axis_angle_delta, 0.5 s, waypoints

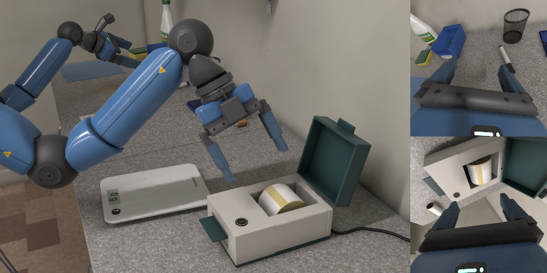R 661 -422 166, 32 -42 -85, 94 0 35, 94. L 636 431 126, 84 27 -48, 7 -91 -40, 94. Camera 360 -1019 551, 30 84 -45, 93 -36 -4

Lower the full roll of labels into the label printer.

right position: -0.5 0.0 0.1; rotation: -0.09 -0.99 -0.09 0.6
left position: 0.1 0.0 0.0
